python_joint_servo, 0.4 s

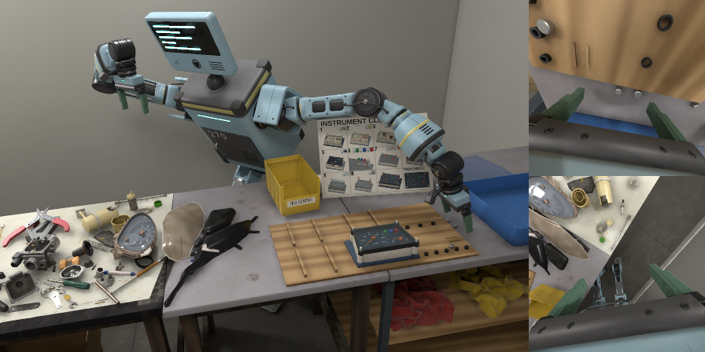R joints 149 40 -71 108 -57 115 -100, 393 -179 376, 0 0 -100, 0 -100 0, 110. L joints 64 110 -99 55 -48 48 -110, 27 888 37, -22 22 -95, -71 -71 0, 110. Torso joints 327. Base. Camera 1243 1065 792, -70 -55 -46, -59 81 -7
right.servo_j([2.599, 0.692, -1.248, 1.889, -0.991, 2.002, -1.754])
right.gripper.move(0.110)
left.servo_j([1.116, 1.925, -1.735, 0.965, -0.838, 0.845, -1.920])
left.gripper.move(0.110)
torso.move(0.327)
base.move(0.000, 0.000, 0.000)

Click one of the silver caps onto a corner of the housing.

left.servo_j([1.117, 1.920, -1.740, 0.963, -0.835, 0.841, -1.920])
left.gripper.move(0.069)
